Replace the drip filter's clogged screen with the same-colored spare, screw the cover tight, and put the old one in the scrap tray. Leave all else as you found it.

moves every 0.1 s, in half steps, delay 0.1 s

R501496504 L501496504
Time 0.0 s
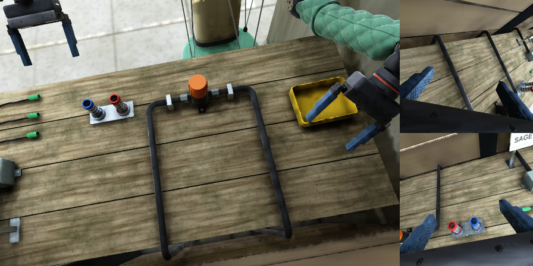C571 R402634344513563423401502485110e364661492 L563645296440564452421461547110e579679426

R511500503503504497500
R528504504509510489500
R559512503520524477500 L502498501
R593522503532538467500
R616528503540548461500
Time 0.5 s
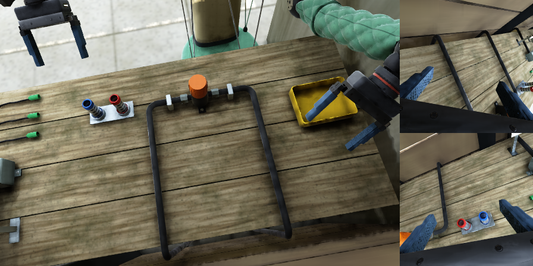C571 R413638345511571430402518502110e369667482 L563645296440564452421461547110e579679425

R625530504544554459500
R628528507543558462500
R626526508542560466500e575536369
R622526509541562471500e535500374
R617528508541564475500e514480374
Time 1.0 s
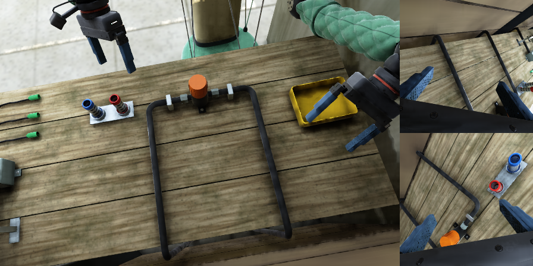C571 R445646345507589456428535559110e386677449 L563645296440564452421461547110e579679426

R613526508538562480500e498462375
R604522506533558486500e470436373
R592520506530552489500e460420381
R590522506528552489500e473420383
R597524508531558493500e497428380
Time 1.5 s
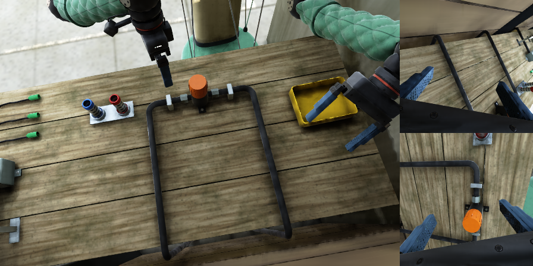C571 R471653346502598480472520594110e381662418 L563645296440564452421461547110e579679426

R598532508530558495500e523446391
R587542505526550496500e538478426
R566548505520538498500e537496457
R537542505512520498500e510488476
R514530504504508499500e485476484
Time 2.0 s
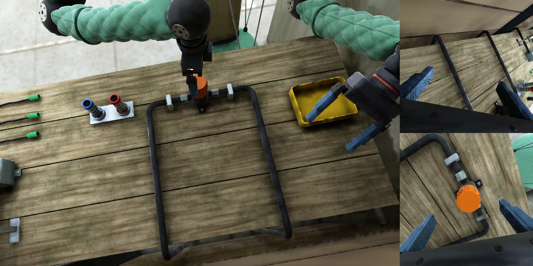C571 R490664346499600500511500599110e386654401 L563645296440564452421461547110e579679426

R501514504
hold
hold
hold
hold
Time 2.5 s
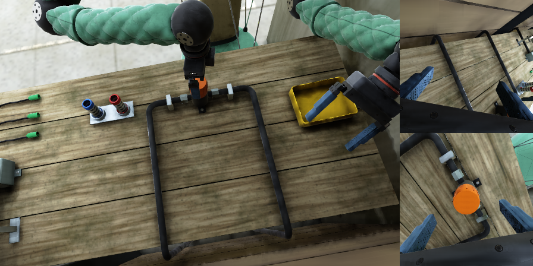C571 R490666347499600500512500599110e384652400 L563645296440564452421461547110e579680426

hold
R501496504
R502494506
hold
hold
hold
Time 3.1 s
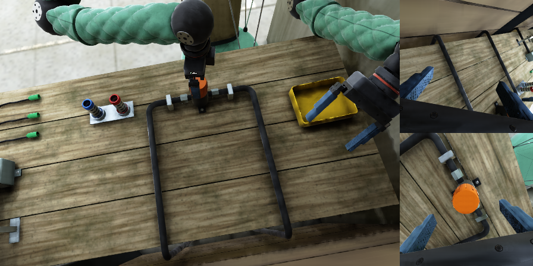C571 R490666347500600500512500599110e384652400 L563645296440564452421461547110e579680426

R499508502500500500465
R494524502
R492544502499500498500
R493556504
R497560505
R501556502
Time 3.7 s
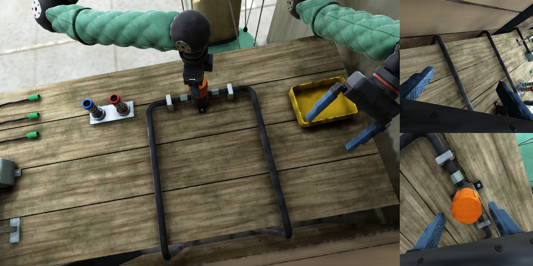C571 R489676347500600500512500599075e381654405 L563645296440564452421461547110e579680426

R502544501
R502528501
R501512504
hold
hold
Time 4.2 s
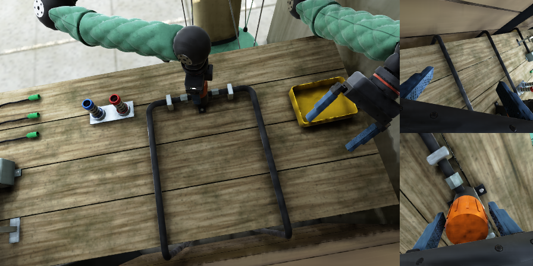C571 R489685347501600500512500599075e381655408 L563645296440564452421461547110e579679426

R501498502500500500466
hold
hold
R502496501
hold
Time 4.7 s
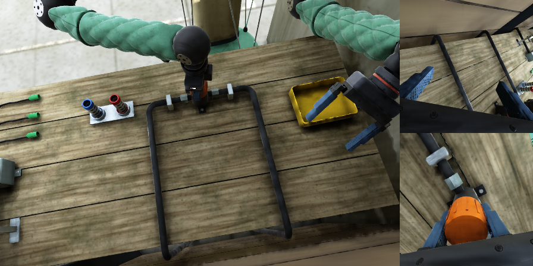C571 R489685347501600500512500599053e381655408 L563645296440564452421461547110e579679426

hold
R502496501498478501500
R502496501498450501500
R502496501498420501500
R502496501498396501500
R502496501498386501500
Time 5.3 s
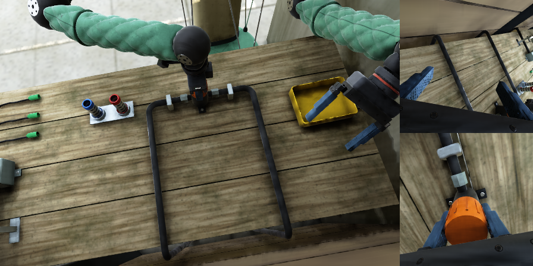C571 R488685347500600500462500592053e377648403 L563645296440564452421461547110e579679426

R502496501498384501500
R502496501498384501500
R502496501498384499500
R502496501498384499500
R502496501498384499500
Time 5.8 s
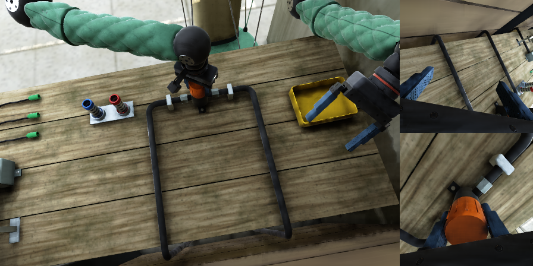C571 R488685347500600501403500525053e373636395 L563645296440564452421461547110e579679426

R502496501498386499500
R502496501499386498500
R502496501499384498500
R502496501499386498500
R502496501499384498500
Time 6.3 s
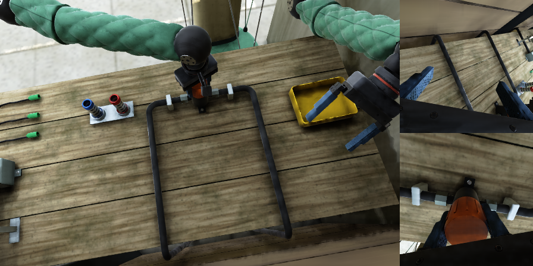C571 R489685347499600500436500423053e371627390 L563645296440564452421461547110e579680426

R502496501499386498500
R502496501499386498500
R502496501499386498500
R502496501499384498500e500464479
R502496501502384499500
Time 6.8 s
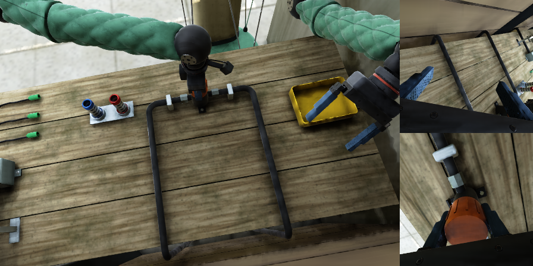C571 R489684347500600499522500403053e369618385 L563645296440564452421461547110e579679426

R502496501502384499500
R502496501502384499500
R502496501500386500500
R502496501500384500500
R502496501500386500500
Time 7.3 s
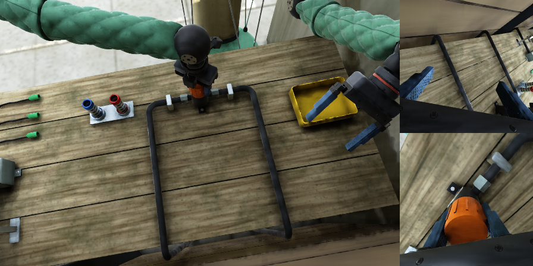C571 R489684347500600499595500469053e369611382 L563645296440564452421461547110e579679426

R502496501500386500500
R502496501500386500500
R502496499500388500500
R502496499500410500500
R502496499500436500511
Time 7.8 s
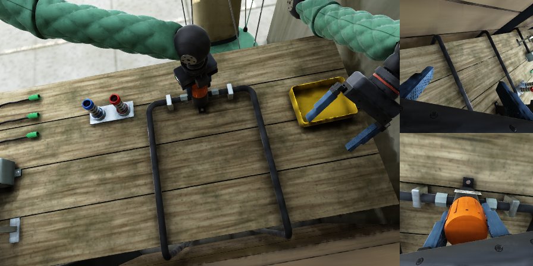C571 R489684347501600500577499564053e369605379 L563645296440564452421461547110e579679426

hold
R502496499500498500500
R501496504500518500500
R501496504500536500500
R501496504501562502500e506510498
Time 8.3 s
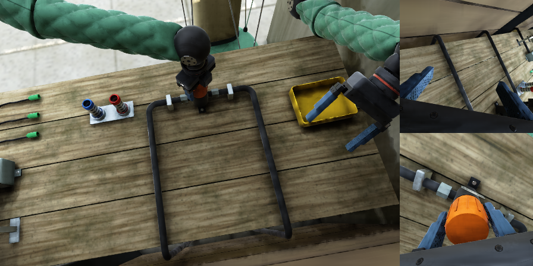C571 R489684347501600500570499572064e369605379 L563645296440564452421461547110e579679426

R501498504501586502500
R503498503500600500500
R503498503500606500500
R501498502500610500500
R501496502498610501500
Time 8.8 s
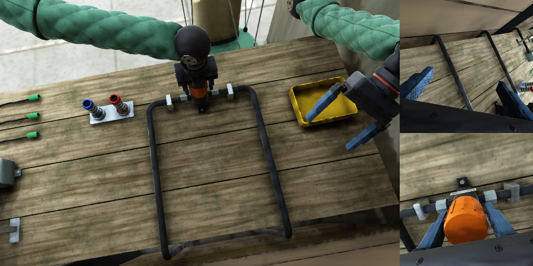C571 R489684347500600500600500498064e369610381 L563645296440564452421461547110e579680426

R501498504498608501500
R503498503500608500500
R502498501500608500500
R502496501500608500500e507524508
R501498504500610500500
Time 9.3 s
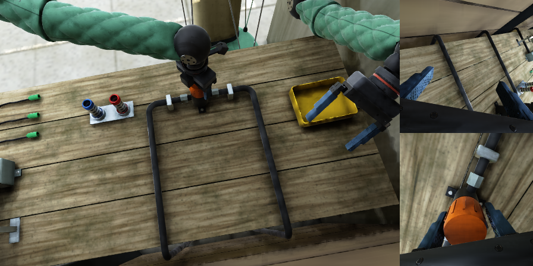C571 R489684347500600500556500417064e369617385 L563645296440564452421461547110e579679426

R501496502500610500500
R501498504500608500500
R501496502500610500500
R501498502500608500500
R501498502500610500500
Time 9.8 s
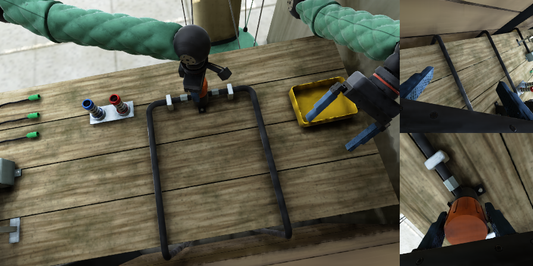C571 R488684347501600500461501408064e370625389 L563645296440564452421461547110e579679426

R503498503500608500500
R503498503501610502500
R502498501501608502500e514532511
R501498502498608501500
R501496502498608501500
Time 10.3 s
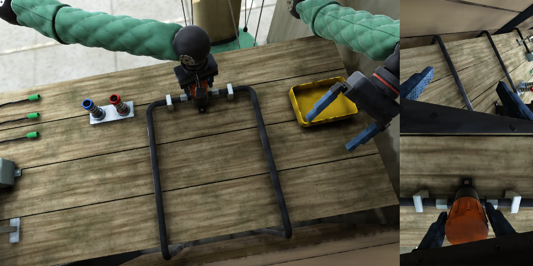C571 R489684347501600500400501491064e371633394 L563645296440564452421461547110e579679426

R501498504500604500500
R503498503500586500500
R502498501500564500477
R501496502501538502500
R501498504501520502500
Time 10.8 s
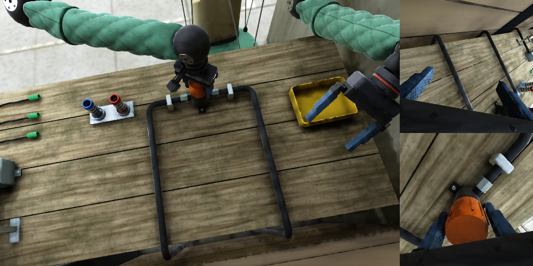C571 R488684347501600500416501554054e374640398 L563645296440564452421461547110e579679426

R503498503
hold
hold
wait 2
R503498503500476500500
R503498503500450500500
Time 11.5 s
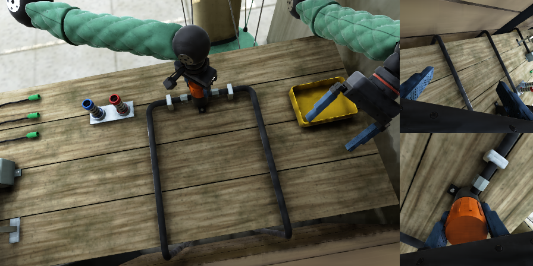C571 R488684347501600500416501554053e374640398 L563645296440564452421461547110e579679426

R503496503500422500500
R503496503500402500500
R503496503498390501500
R503496503498386501500
R501496504498388501500
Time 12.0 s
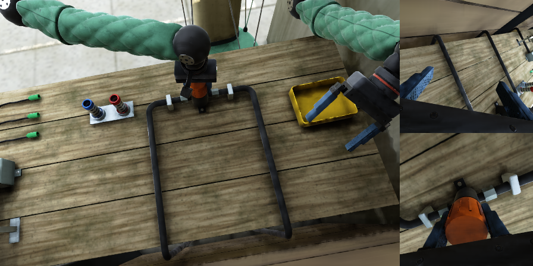C571 R489684347500600500404500472053e371631393 L563645296440564452421461547110e579679426

R501496504498390501500
R501496502498388501500
R501496502498388501500
R501496502498390501500
R501496502498388499500
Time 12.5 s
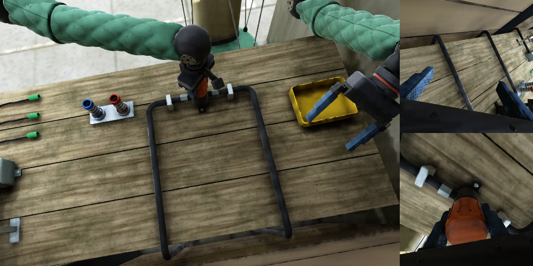C571 R489684347500600500471500404053e370623388 L563645296440564452421461547110e579679426

R501496502498390499500
R500496500498390499500
R500496500499390498500e501468481
R500496500499390498500
R500496500499390498500
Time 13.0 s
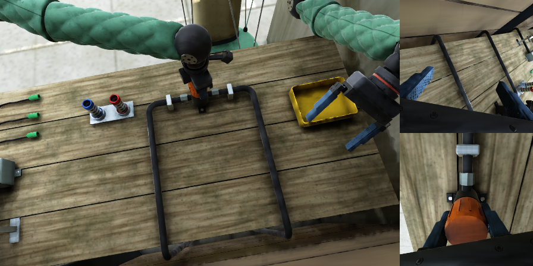C571 R489684347500600500556500417053e369615383 L563645296440564452421461547110e579679426

R500496500499388498500
R501496498499388498500
R501496498499386498500
R501496498499388498500
R501496498499388498500
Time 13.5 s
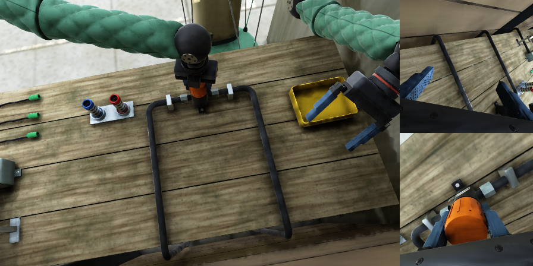C571 R488683348500600500600500503053e369609380 L563645296440564452421461547110e579679426

R502496499499388498500e504472484
R504496499499394498500
R504496499499412498500
R504496499499440498511
hold
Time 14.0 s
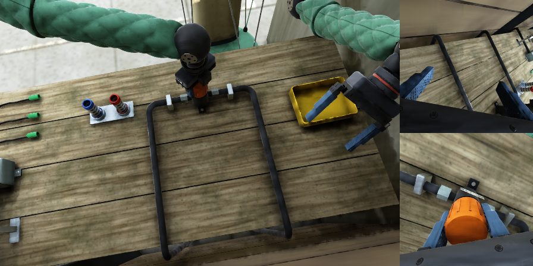C571 R488683347500600500561500579053e369603378 L563645296440564452421461547110e579679426

R504498501500498500500
R503498503500518500500
R501496504500536500500
R499496504500562500500
R501496502500584500500
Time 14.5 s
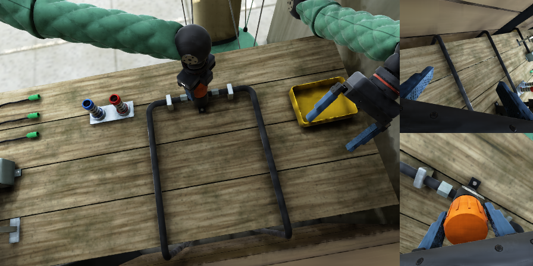C571 R489683347500600500569500572064e369604378 L563645296440564452421461547110e579680426

R502496501500598500500
R502498501500604500500
R501498502500608500500
R501498502500608500500e502522508
R501498504500608500500
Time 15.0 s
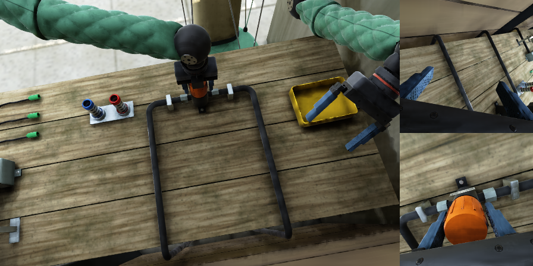C571 R488683347500600500598500482064e369610381 L563645296440564452421461547110e579680426

R503496503498606501500
R503498503500606500500
R502498501500608500500
R501498502500608500500
R501496502500606500500
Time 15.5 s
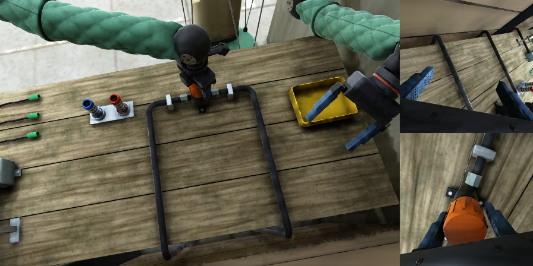C571 R489683347500600500550500413064e369617385 L563645296440564452421461547110e579680426

R501496504500606500500
R501498504500608500500
R503498503498610501500e509528510
R502498501498608501500
R501498502500606500500
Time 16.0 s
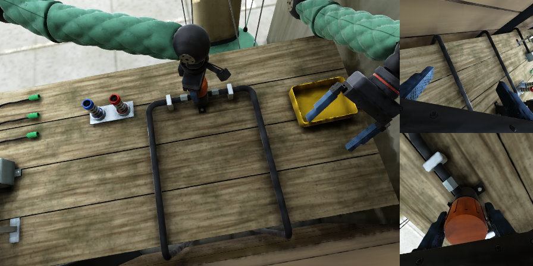C571 R489683347501600500457500409064e370624389 L563645296440564452421461547110e579680426

R501498502500608500500
R501496504500606500500
R503498503500606500500
R502498501500606500500
R501498502501604502500
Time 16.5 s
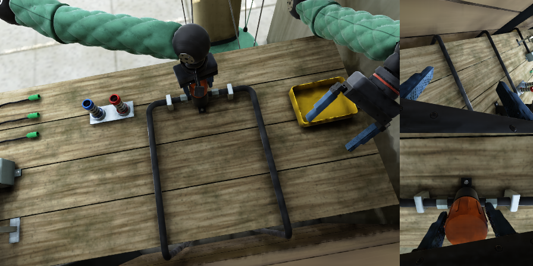C571 R489683347501600500402501482064e372633394 L563645296440564452421461547110e579680426

R501496504501588502500
R501498504500564500477
R502498501500538500500
R501498502500518500500
hold
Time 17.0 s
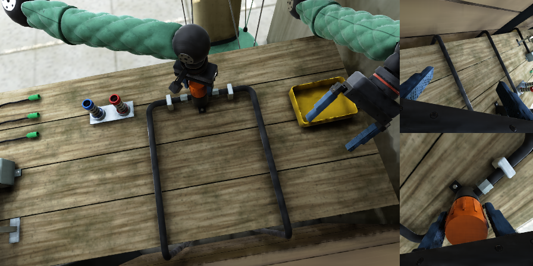C571 R489684347501600500409500541064e373638397 L563645296440564452421461547110e579680426

R501496502500502500500
hold
hold
hold
hold
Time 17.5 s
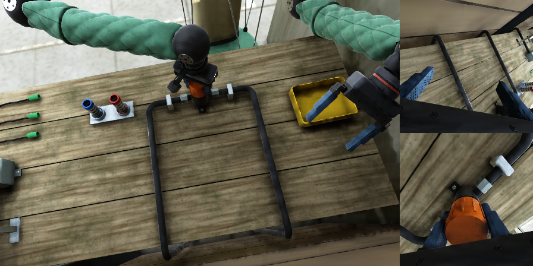C571 R488683347501600500409500542053e373638397 L563645296440564452421461547110e579680426

R502496501498478501500
R502496501498454501500
R502496501498426501500
R502496501498406501500
R502496501498396501500
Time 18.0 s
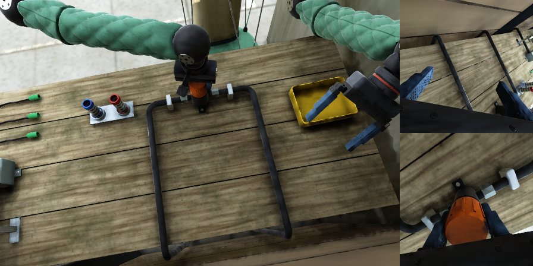C571 R489683347500600500401500486053e372634394 L563645296440564452421461547110e579680426

R502496501498392501500e494462475
R501496502498392501500
R501496502498392501500
R501496502498392499500
R501496502498394499500
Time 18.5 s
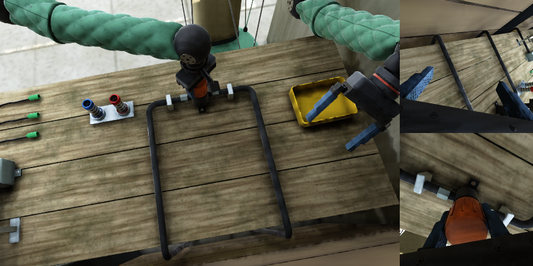C571 R489683347500600500455500411053e370625388 L563645296440564452421461547110e579680426

R501496502498392499500
R501496502499394498500
R501496502499392498500
R500496500499392498500
R500496500499394498500
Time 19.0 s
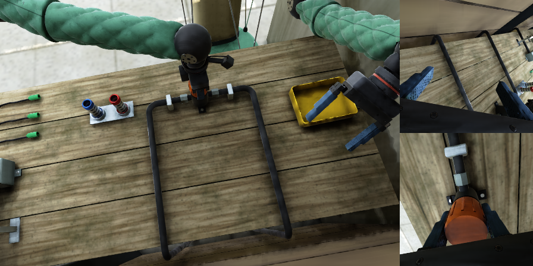C571 R489683347500600500547500412053e369617385 L563645296440564452421461547110e579680426

R500496500499392498500e501470483
R502496499499392498500
R502496499499392498500
R502496499499392498500
R502496499499392498500
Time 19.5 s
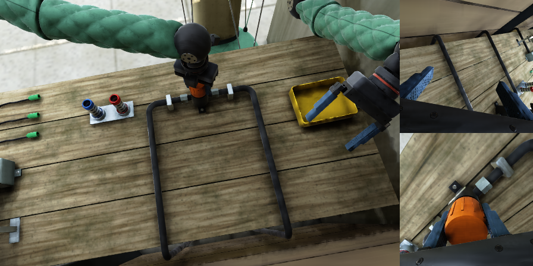C571 R489683347500600500598500479053e369610381 L563645296440564452421461547110e579679426

R502496499499394498500
R502496499500394500500
R502496499500392500500
R502496499500398500500
R502496499500418500500e506478486
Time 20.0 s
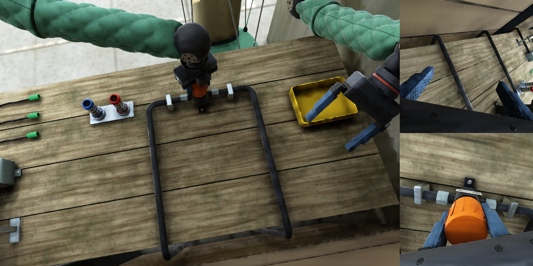C571 R488683347500600500569500573053e369605379 L563645296440564452421461547110e579679426

R504496499500440500511
hold
R504496499500498500500
R504496499500520500500
R504496499500538500500
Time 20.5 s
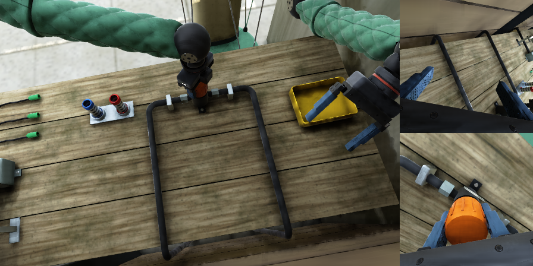C571 R488683347500600500558500581057e369602377 L563645296440564452421461547110e579679426

R502496501500566500500
R501498504500588500500
R501498504500604500500
R501498504500610500500
R501496504500614500500
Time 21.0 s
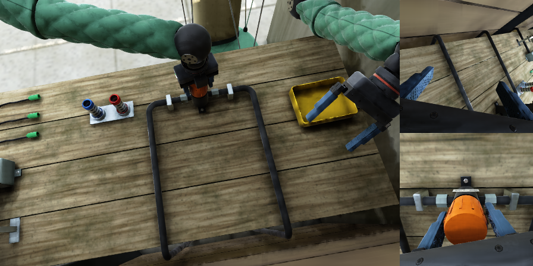C571 R489683347500600500598500518064e369608380 L563645296440564452421461547110e579679426

R501498504499616498500
R503498503500614500500e504524507
R502498501500614500500
R502496501500614500500
R501498504500612500500
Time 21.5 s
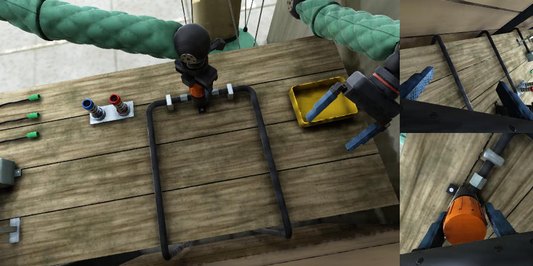C571 R489683347500600500566500425064e369614383 L563645296440564452421461547110e579680426

R501498504500616500500
R501498502500616500500
R501496502500614500500
R501496502500612500500
R503498503500614500500
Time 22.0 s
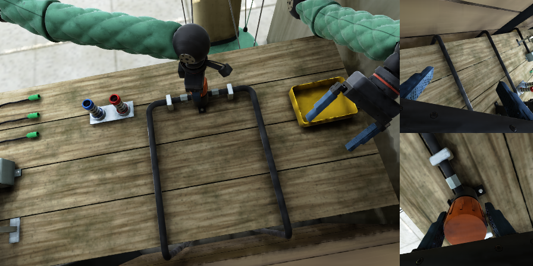C571 R489683347501600500470501405064e369622388 L563645296440564452421461547110e579680426

R502498501501614502500
R502498501501614502500e512532511
R501498504501616502500
R501498504498612501500
R501496502498608501500
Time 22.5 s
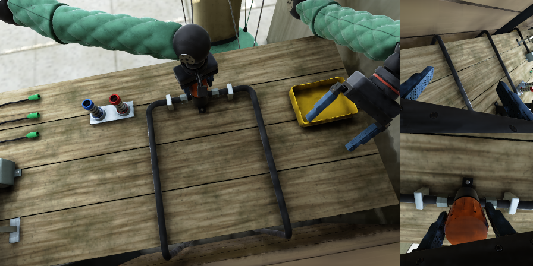C571 R489683347501600500403501475064e371631392 L563645296440564452421461547110e579679426

R501496502500592500500
R503498503500566500477
R503498503501540502500
R502498501501520502500
R500496500500508500500
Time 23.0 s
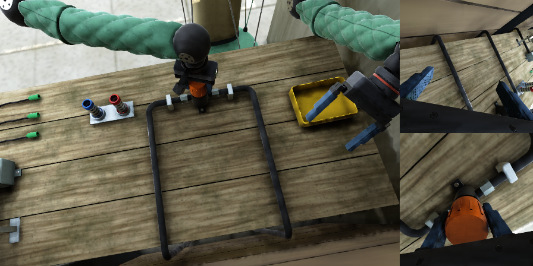C571 R489683347500600500404500528053e373636395 L563645296440564452421461547110e579679426

hold
hold
hold
hold
R502496501498478501500
R502496501498452501500
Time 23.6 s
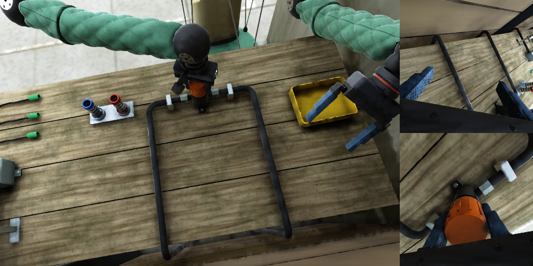C571 R489683347500600500403500525053e373636395 L563645296440564452421461547110e579679426

R502496501500422500500
R502496501498402501500
R502496501498390499500
R502496501499390498500
R502496501499390498500
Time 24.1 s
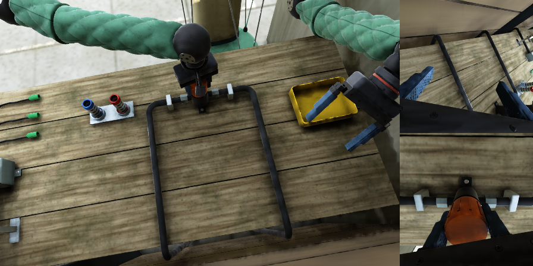C571 R489683347500600500417500444053e371628390 L563645296440564452421461547110e579679426

R502496501499390498500
R502496501499388498500e497464478
R502496501499390498500
R502496501499390498500
R502496501499388498500
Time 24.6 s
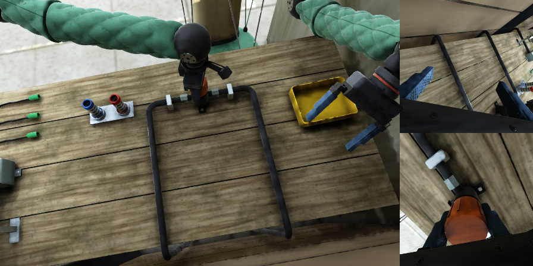C571 R489683347500600500510500401053e369619386 L563645296440564452421461547110e579680426

R502496501499390498500
R502496501499390498500
R502496501499390498500
R502496501500390500500
R502494501500390500500
